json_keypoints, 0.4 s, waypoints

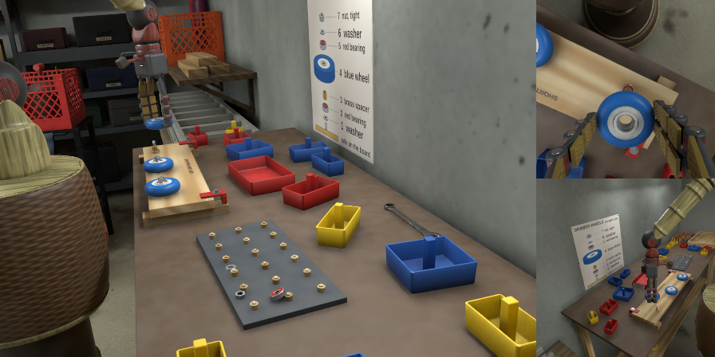R 396 171 132, 1 0 -100, -35 94 0, 73. Base. Camera 176 -1215 387, 34 89 -31, 92 -38 -7
{"arm": {"points": [395.0, 171.1, 252.4, 412.2, 127.5, 132.6, 379.6, 214.7, 132.3]}, "base": [0.0, 0.0, 0.000]}

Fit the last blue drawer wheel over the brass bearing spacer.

{"arm": {"points": [372.3, 169.3, 222.3, 386.9, 130.6, 102.5, 357.9, 206.5, 102.0]}, "base": [0.1, 0.1, 0.000]}
